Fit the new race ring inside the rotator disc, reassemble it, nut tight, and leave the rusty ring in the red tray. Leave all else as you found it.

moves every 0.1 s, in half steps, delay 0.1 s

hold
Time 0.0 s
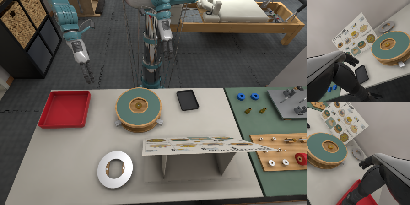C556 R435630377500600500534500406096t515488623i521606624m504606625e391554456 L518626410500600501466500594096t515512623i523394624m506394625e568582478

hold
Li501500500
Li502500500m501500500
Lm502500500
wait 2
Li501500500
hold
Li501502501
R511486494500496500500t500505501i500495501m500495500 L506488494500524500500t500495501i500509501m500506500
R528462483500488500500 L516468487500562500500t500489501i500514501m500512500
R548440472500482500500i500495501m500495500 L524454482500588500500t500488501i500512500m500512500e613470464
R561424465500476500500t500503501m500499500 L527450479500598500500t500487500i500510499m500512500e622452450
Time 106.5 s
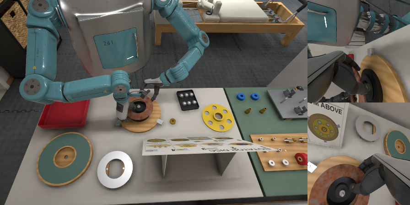C556 R481664345529584546455554429031t515524624i521572626m504570626e406615337 L498667369465579449584503446030t517485625i515422625m506456575e568632439

R501478504i500492499 L499476499
Ri500492499
Lt496498500
Li499502500
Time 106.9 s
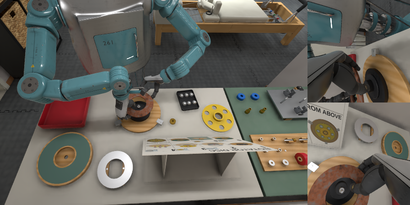C556 R481660345529584546455554429030t515524624i522569625m504570626e406613336 L498663369465579450584503446030t515484625i515422626m506456575e569631438

hold
R497486503 L494486497t497498499
R489468503i499494499e489480491 L486468497t498498499
R465470501e465466487 L463468494499502501500
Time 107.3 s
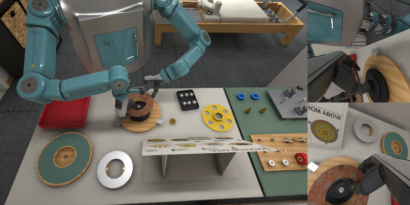C556 R481659345529584546455554429030t515524624i522569625m504570626e406612336 L497662369465579450584503446030t514484625i515422626m506456575e569631438

R434488501500502500500e434474489 L434484492i500503499
R412502499500504500500e412490499 L412498491499504501500
R405506501501504499500e404498510 L405504492500504500500
R405508501503504500500e402494517 L405504492500504500500t499498500
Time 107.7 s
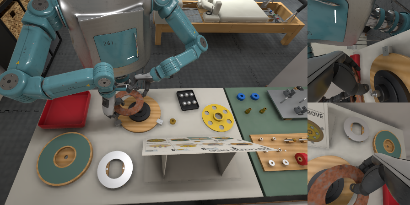C556 R467656344531584545453554430030t515524624i521569625m504570626e394608334 L483660368463579450583503444029t514484624i515423625m506456575e565633431

R405510501501504501500 L405504492499504501500
R405508501500504500500i500495499 L405504492499504501500
R405508501500504500500 L405504492499504501500t499499500i499501500
R404508502501504501500 L407504493499504501500
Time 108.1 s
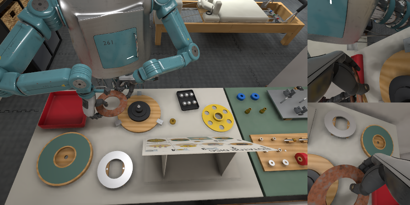C556 R449658344532584544451554432030t515524624i521569625m504570626e374606339 L467661367462579451581503442028t515483624i515423625m506456575e553638421

R405508503501504501500 L407504493499504501500
R404508505500504500500 L407504496500504500500
R404506508500504500500 L407504499500504500500
R404506510500504500500i500496499 L408504503499504501500i500501501
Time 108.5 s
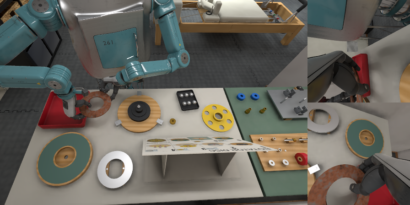C556 R430660344533584543449555433030t515524624i521569625m504570626e354602349 L448663366461579453579503439029t515483624i515423625m506456575e540641413

R407506513500504500500 L408502506499504501500
R407506516500504500500 L408502509500504500500
R405504520501504501500 L409502510500504500500e437488467
R405504520501504501500 L409502513500506503500e448470453
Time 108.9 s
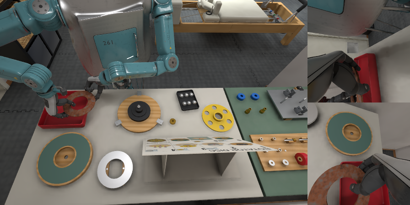C556 R408661346535584542447554435030t515524624i521569625m504570626e338592364 L426664368459579454577503436029t515484624i515422626m506456575e525642407

R406504522500504500500 L411502515e452454446
R418512519500504500500i499496500 L424510513500504500500t499499500i499502499e452464460
R436520515 L440520511500504500500e455484483
R460520511 L466520505
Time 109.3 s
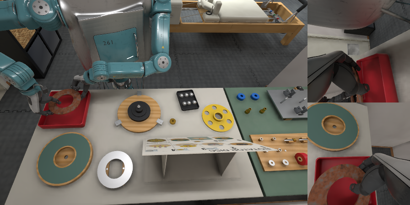C556 R390663350536584541445555437030t515524624i521569625m504570626e330580380 L409666371457579455575503434029t515484624i515423626m506456575e514635398

R483510505 L486508500
hold
Ri500496499 Li499501500
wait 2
Li499501500e504488490
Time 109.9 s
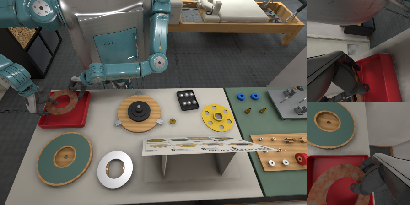C556 R386666351536584541445555437030t515524624i521569625m504570626e329577383 L406668371457578456574503433029t515484624i515423625m506456575e510635397

Lt499500500e509476480
L501500499t500497500i500501500e509472477
R500506500 L500506500t500492500e503488489
R500514500 L500514497t500488500e497506503
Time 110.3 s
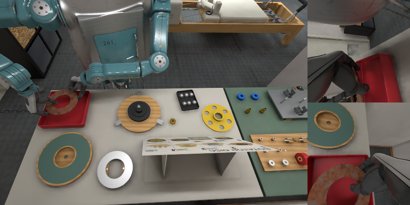C556 R386666351536584541445555437030t515524624i521569625m504570626e329577383 L406668371457578456575503433029t515484624i515423625m506456575e511631394

R500522500 L500520497t500497500i500502500e496514510
R501526501 L501524499t500496499i501508499m500500498
R501530501 L501528501503500497500t500492498i501514498m500500497
R501532501 L501530501506500494500t500488497i501516497m500500497e487512513
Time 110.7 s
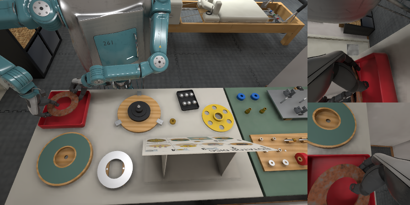C556 R386670350536584541445555437030t515524624i521569625m504570626e329579381 L406673371457578456575503433023t517478625i516424625m506456574e511633395

R500530500499500501500 L500528500507500493500t500486497i501515497m500500497e484516515
R501528501497500503500 L501526501507500493500t499489497i501511498m500500497e483514514
R501522501496500504500 L501520501507500493500t498491498i500508498m500500497e487508507
R500516500491500506500 L501516501507500493500t498493499i500506499m500500497
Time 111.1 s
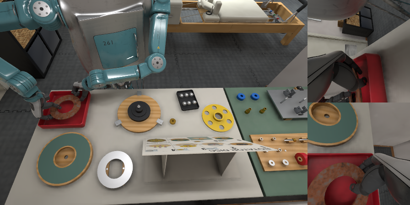C556 R386676350535584540444554437030t515524624i521569625m504570626e330582378 L406679371460582459575503434002t518465622i517440623m506456570e508636398

R496512499489500508500i500496499 L501510501511500492500t498495499i500505499m500500497
R494506497487500513500 L501504501514500489500t499495499i500505499m500500497
R494504494483500517500 L503498500514502486500t499496499i500504499m500500497
R494502494480500517500i500498500 L501496501513502487500t499500500i500501500m500500497
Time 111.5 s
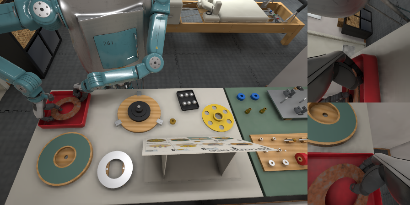C556 R386679350532588536442548434030t515524624i521568625m504570626e331584377 L407681372464586464575504434000t517459621i517446622m506456567e505635398

R494502494480500517500 L503498503513500487500t498503501i499498501m500499498
R493502493480500517500 L504500504516500487500t498512503i498489503m500500510e483478486
R496500493484500513500 L506500503i498490503
R499500496491500508500 L501498501504500496500
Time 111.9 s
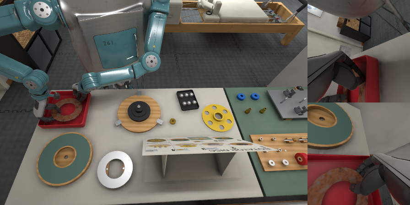C556 R384680347519596522437529428030t515524624i521569625m504570626e332587374 L407681373473593475575504434000t516462622i516444623m506456565e501632395

Ri500501500 L501500501m500500502
R499500501i500502500 Lm500500501
Ri500503500
R500500500 Lt500501500i500499500
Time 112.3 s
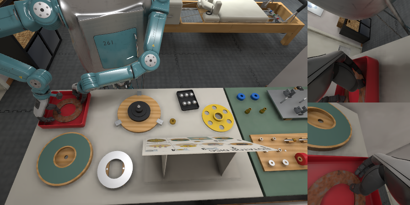C556 R383680347516597518436524427029t515524624i521568625m504570626e333588373 L408681373475594477575504434009t515470624i515436625m506457574e500630394

R500490500503500497500t501494500i500507500m500506500 L500492500499500501500t500507500i500493500
R499476499507500493500 L501480501496500504500t500512500i500488500
R496458496516500487500 L503464503491500508500t500512500i500488500
R496440493524500479500 L503452503487500513500
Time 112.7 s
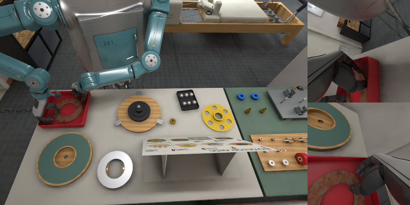C556 R383678347518596520436527428038t515521624i521574625m504574626e332586375 L408679373474593475575504434018t515476624i515430625m506457574e502630394

R512438480524496479500t500499500 L510448493484496513500i500497500
R536448459517490483500 L521450476484490513500
R561468440509484492500 L539466457489486511500
R576486429500480500500 L551484441493482507500
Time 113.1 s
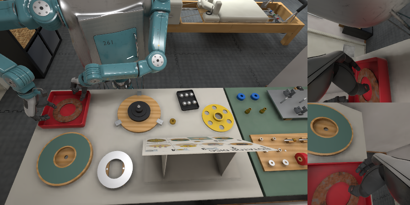C556 R385667345528590533442544432042t515519624i521575625m504576626e330581379 L409670372468588466576503435029t515484624i515423625m506457574e509630393

R584496426494478506500 L557496435497478503500e548492498
R584498426491478506500 L557498435496478501500e550476488
R586500427490480504500 L559500434496478501500e547476491
R584500426490480504500 L559500431496478501500e541486499
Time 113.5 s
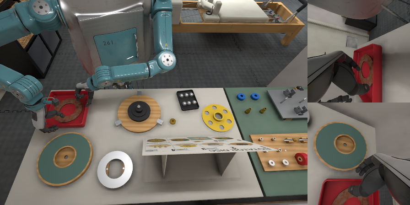C556 R400664330523590537452544424042t515518624i521575625m504576626e340594362 L420666360469585458584504446029t515484624i515423625m506457574e520628392

R584500426490478504500 L557498433497476503500e538486499
R583500427490478504500 L557498435497476503500e538476493
R584500429490478504500e580520444 L559498434496478501500e534478495
R584498429489478503500 L557500433496478501500
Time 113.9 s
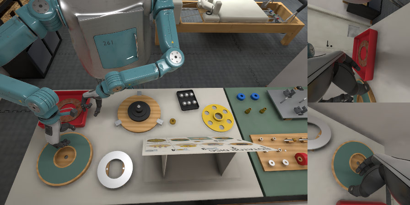C556 R418664315515593535463538415042t515518624i521575625m504576626e355603348 L432666346475584451592504460029t515484624i515423625m506457574e528624391

R584498426489478503500 L557500433496478501500
R583500427489478503500 L556498434496478501500
R583500427489478500500 L557498433496478499500
R583498427489480500500 L557500433496476499500
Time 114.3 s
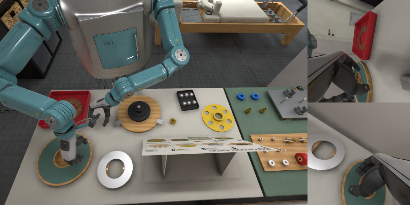C556 R437664297506595530478530407042t515518624i521575625m504576626e373606339 L446666330484582445597504477029t515484624i515423625m506457574e533622391

R583498427489480500500 L557498433496476501500
R584500426487478501500e596492481 L559498434496478501500
R581504426487478501500 L556504437494478500500
R578506429487480498500 L550514440496480499500
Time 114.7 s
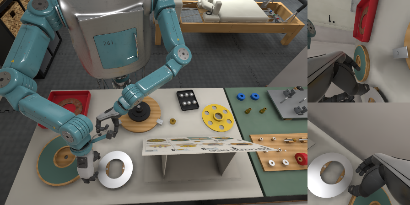C556 R452663284502597525491525404042t515518624i521575625m504576626e393606334 L456665317492580441600504491029t515484624i515423625m506457574e535621391

R560522447487484498500 L536526457497484500500
R533544471487490498500 L519538479
R511546489490496498500 L504536496
R500526497
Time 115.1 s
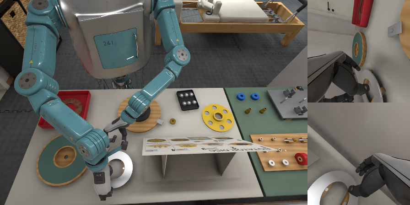C556 R467668271499599516504516401042t515518624i521575625m504576626e410606334 L466670306499579439600504504029t515484624i515423625m506457574e533622391

R499506499 L500504500
hold
hold
R499512499 L500510497
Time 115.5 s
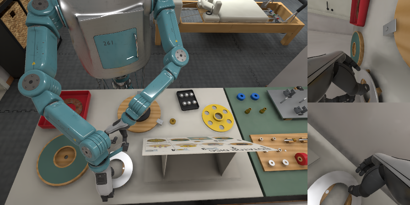C556 R467671270499599514505514401042t515518624i521575625m504576626e411608335 L466673306500579439600504504029t515484624i515423625m506457574e532623392

R497522497 L500520497499498499500
R500532497 L499530499
R500534497 L499534499
R500532500 L500532500
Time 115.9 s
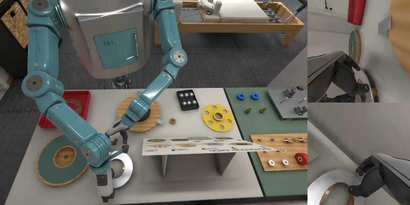C556 R467676270499599514505514401042t515518624i521575625m504576626e412610336 L466677306501579438600503505029t515484624i515423625m506457574e530624392

R499528501 L500526500
R500518500 L500518500
R500508503500502500500 L500510500
R501502507503502500500 L500504497e497490494
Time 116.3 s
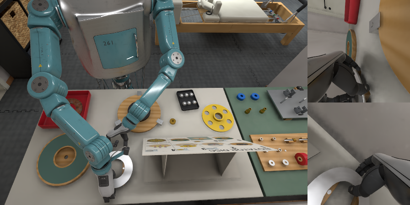C556 R467681270499599514505514401042t515518624i521575625m504576626e414612337 L466682306500579438600503505029t515484624i515423625m506457574e528627393

R498500513507500501500 L500502494e497486491
R500498517511500500500 Le497486491
R500498520514500500500 L500500497
R500496520514500500500
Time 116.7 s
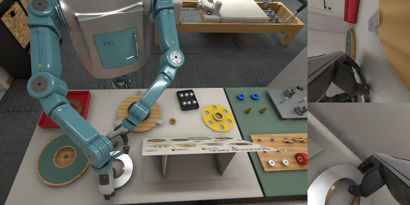C556 R467681273499598520504520402043t515518624i521576625m504576626e414612337 L466682305501579438600503505029t515484624i515423625m506457574e527625392

R500496520514500500500
R500496517511500500500i500497500
R501494513507500501500i500495500m500498499 L501496499500500500500
R501490507i500494500 L500490497
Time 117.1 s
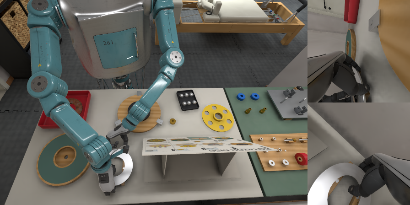C556 R466680276499596528504528404045t515518624i521580625m504577626e415611337 L466682305500579438600503505030t516484624i516423625m506457574e527624391

R501486504i500492500 L501484496
R501478504 L501476496t498499500i499500500
R500472506i500491500 L500470497t497499500
R501468504i500490499 L500464497t496498500
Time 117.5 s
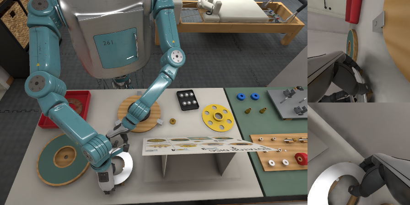C556 R466678277498596529504529404044t515518624i521580626m504575625e414610336 L466680305501579439600503505030t518485624i516422625m506457574e528623391

R501468504i499490499 L501462496t495498500
R501476504i499490499m500500501 L501474496i499501500
Ri499491499 Lt495499500
hold
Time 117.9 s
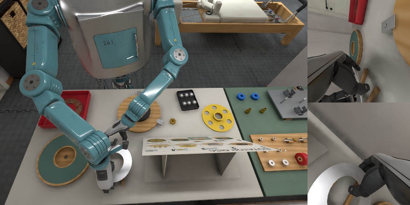C556 R466672278498596529503529404042t515518624i521575626m504575625e411608335 L466674305501579438600503505029t515483624i515422625m506457574e530621390

Li499502500
hold
R503488509e489490494 L501484504
R504468524 L501464518e534482500
R505452537 L505448531
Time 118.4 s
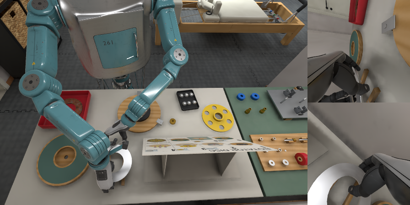C556 R466671278498596529504529404042t515518624i521575626m504575626e411608335 L466674305500579438600503505029t515484625i515423625m506457574e531621390

R504446544501500499500i500494499 L507444538500502500500t498498500
R507450552503502500500 L512448547500506500500
R509458564506504500500 L522458560500510500500
R515472575508506500500 L533470571500516500500
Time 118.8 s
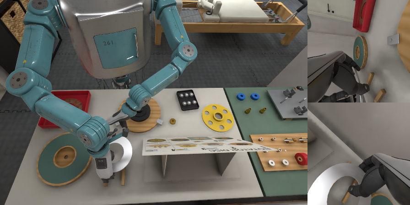C556 R467661286499596530503530405041t515518624i521574625m504575626e404605333 L467664314500579438600503503029t515484625i515423625m506457574e542617392

R518484584511508500500i500495499 L543484578500522500500
R520494589514510500500 L549494581500524500500
R520498589516510499500 L550498580500526500500
R523498589516510499500i500495499e506508503 L549498581500526500500
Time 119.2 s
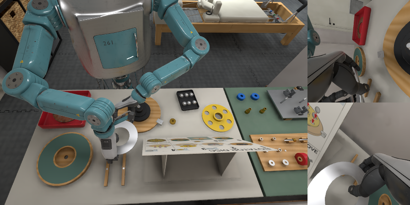C556 R470658300501594535498535406041t515518624i521574625m504575626e401606333 L474660328493579439600503491029t515483625i515423625m506457574e556615401

R522498591514510500500 L549498581501526501500t499499499
R522496591514510500500 L549498578501526501500
R522498591514510497500i500496500 L547498577500526500500
R522498588514510497500 L547498577500526500500
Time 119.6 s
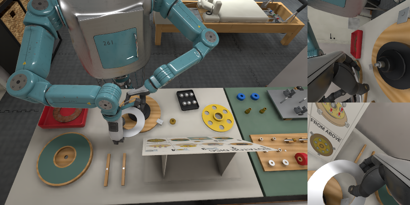C556 R475657321504589545490545411042t515518624i521575625m504575626e403608334 L485660347480579442596503471028t515483624i515423625m506457574e568614414

R522498591514512497500 L546496575501526499500
R523500586514510497500e518516507 L545500571501526499500t499500500
R520506581513508499500e516504502 L542508565500524500500
R515518561510506499500e511500500 L531518548500518500500
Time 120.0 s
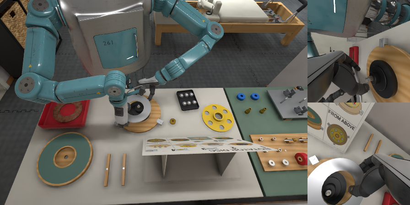C556 R479657339510584553484554417042t515518624i521576625m504575626e405612336 L494660363470579447589503454028t515483624i515423625m506457574e576612427

R510532533e503508503 L515532524500510500500
R503532511 L503530506t498500501
R501518501501500499500 L499518499
hold
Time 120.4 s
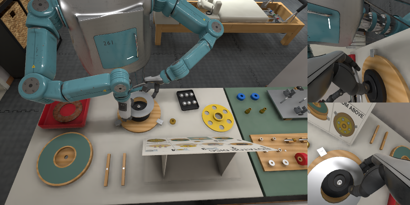C556 R481662347512582556482557420042t515518624i521576625m504575626e407614336 L498666370465579449584503447029t515484624i515423625m506457574e578614432

hold
Li500501500
R501502501 L499498499
R501510504 L497508500t498499499
R500520506i500494500 L497520503
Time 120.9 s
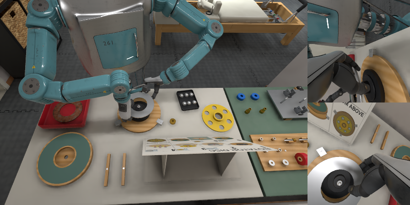C556 R481663347512582556482557420042t515518624i521576625m504575626e406614337 L498667370465579449585503447030t515484625i515423626m506457574e578614432

R500526506 L497530503e494508497
R501528501 L499534499
R501528501 L499534499
R501524501 L499530499
